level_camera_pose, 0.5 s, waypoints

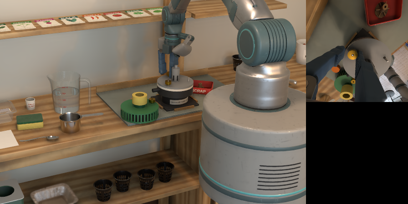R 87 749 1971, 0 100 0, 76 0 -65, 33. Base. Camera 867, 1 41 91, 100 -2 0
R522687743500600500576500435033 B500500500

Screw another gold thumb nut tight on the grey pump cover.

R523687745500600500599500486015
